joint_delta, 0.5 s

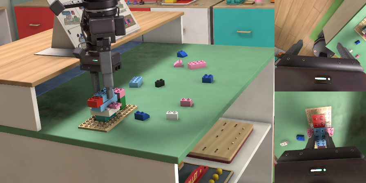R joints 87 -5 -115 37 -72 18 61, 601 -36 83, 1 0 -100, 96 -28 1, 31. L joints 126 46 -128 98 -77 22 151, 492 283 246, 0 0 -100, 26 -97 0, 110. Torso joints 716. Base. Camera 241 1167 519, 20 -92 -33, -98 -18 -8

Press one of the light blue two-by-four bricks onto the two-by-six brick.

R477476481449509519485470 L497494500491501503497500 B500500500
